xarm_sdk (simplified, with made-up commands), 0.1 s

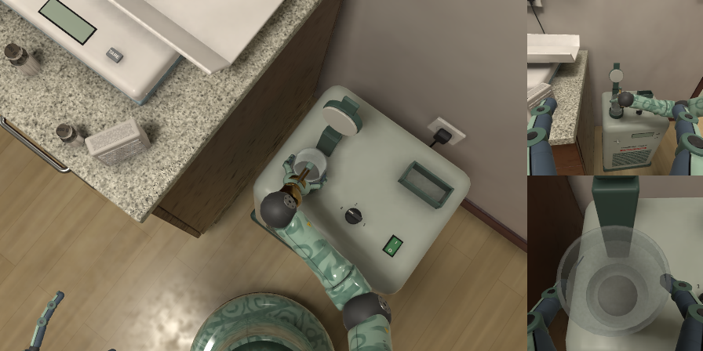R 481 -225 797, 47 -53 -71, -74 -67 0, 67, tips 0 -40 96, 0 39 97. L 292 159 1185, 49 -84 -23, -87 -50 -1, 83, tips 0 50 96, 0 -49 97. Camera 300 -75 1867, 17 -5 -98, -26 -97 1
right.set_servo_cartesian([481.4, -224.9, 796.6, 179.8, -45.1, -47.8])
right.set_gripper_position(689)
right.move_thumb(0.0, -39.7, 96.4)
right.move_index(0.0, 38.6, 96.8)
left.set_servo_cartesian([291.8, 158.5, 1185.0, -177.1, -76.9, -62.9])
left.set_gripper_position(850)
left.move_thumb(0.0, 49.7, 96.4)
left.move_index(0.0, -49.4, 96.7)

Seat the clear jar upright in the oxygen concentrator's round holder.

right.set_servo_cartesian([481.4, -225.2, 817.7, 179.8, -45.1, -47.8])
right.set_gripper_position(844)
right.move_thumb(0.0, -48.7, 96.4)
right.move_index(0.0, 49.6, 96.9)
left.set_servo_cartesian([291.6, 158.6, 1185.2, -176.5, -76.9, -63.4])
